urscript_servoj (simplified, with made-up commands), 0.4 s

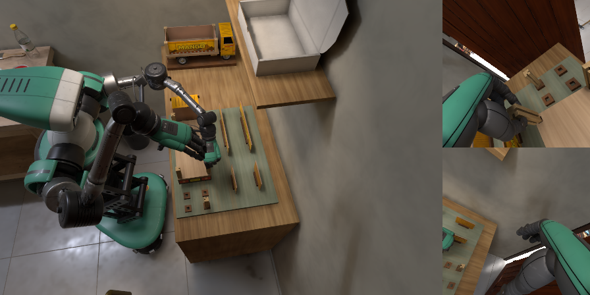R joints 135 32 -72 66 -96 110 -147, 492 -192 627, 0 0 -100, 100 0 0, 96, tips 15 -12 123, 21 106 124, 4 106 125, -13 107 122, -28 104 102. L joints 95 23 -88 74 110 -60 -35, 550 -33 206, 0 0 -100, -16 99 0, 8, tips 15 -29 124, 16 -59 125, 7 -45 63, -10 -42 56, -22 -42 51. Torso joints 275. Base. Camera 594 -563 1275, 1 50 -87, 100 1 2
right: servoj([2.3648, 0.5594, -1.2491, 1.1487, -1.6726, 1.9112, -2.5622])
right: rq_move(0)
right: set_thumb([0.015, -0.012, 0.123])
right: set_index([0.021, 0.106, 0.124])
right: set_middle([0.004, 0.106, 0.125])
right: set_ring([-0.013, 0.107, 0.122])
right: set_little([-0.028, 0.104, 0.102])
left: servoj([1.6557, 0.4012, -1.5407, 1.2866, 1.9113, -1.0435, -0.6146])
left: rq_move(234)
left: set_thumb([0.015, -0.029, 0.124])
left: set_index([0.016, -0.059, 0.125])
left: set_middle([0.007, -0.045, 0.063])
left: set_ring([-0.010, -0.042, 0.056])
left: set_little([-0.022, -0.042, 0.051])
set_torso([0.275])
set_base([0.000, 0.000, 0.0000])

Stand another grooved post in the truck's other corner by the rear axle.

left: servoj([1.6546, 0.3944, -1.5548, 1.2948, 1.8857, -1.0266, -0.5878])
left: rq_move(255)
left: set_thumb([0.016, -0.040, 0.121])
left: set_index([0.018, -0.048, 0.122])
left: set_ring([-0.011, -0.042, 0.056])
left: set_little([-0.022, -0.042, 0.050])
